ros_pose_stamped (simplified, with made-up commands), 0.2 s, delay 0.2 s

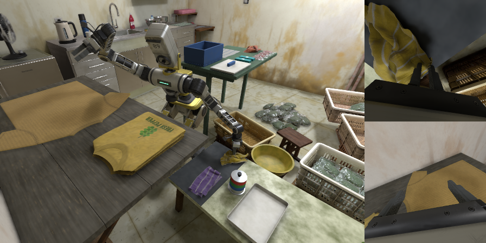R 515 -226 750, 81 -35 -46, -39 -92 1, 110. L -44 497 18, 1 1 -100, -91 -42 -1, 19. Base. Camera 1018 773 1003, -68 -47 -56, -56 83 -2
right_pose: {position: {x: 0.5146, y: -0.2263, z: 0.7499}, orientation: {x: 0.838, y: -0.168, z: 0.507, w: 0.108}}
right_gripper: {position: 0.1100}
left_pose: {position: {x: -0.0440, y: 0.4968, z: 0.0175}, orientation: {x: -0.843, y: 0.538, z: -0.001, w: 0.004}}
left_gripper: {position: 0.0187}
base: {forward: 0.0000, left: 0.0000, turn_left: 0.000}

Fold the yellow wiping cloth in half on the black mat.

right_pose: {position: {x: 0.5145, y: -0.2260, z: 0.7501}, orientation: {x: 0.838, y: -0.168, z: 0.507, w: 0.108}}
left_pose: {position: {x: -0.0497, y: 0.4947, z: 0.0154}, orientation: {x: -0.843, y: 0.538, z: 0.000, w: -0.001}}
left_gripper: {position: 0.0060}
